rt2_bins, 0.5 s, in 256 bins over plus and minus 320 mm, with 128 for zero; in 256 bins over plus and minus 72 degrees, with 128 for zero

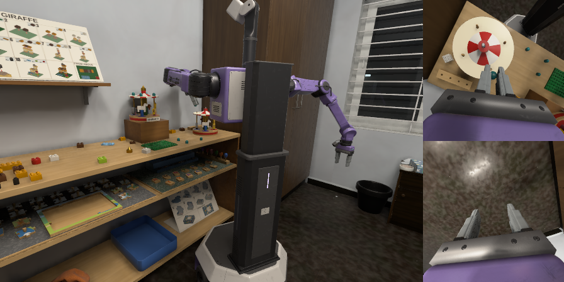R -15 -729 652, 0 0 -100, 100 7 0, 60. L 578 71 996, -32 -29 -90, -67 74 0, 16. Base. Camera -897 618 1120, 88 -40 -24, -41 -91 3

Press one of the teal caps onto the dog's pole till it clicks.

0 128 128 128 128 128 128 92 141 111 121 112 141 157 254 128 128 128
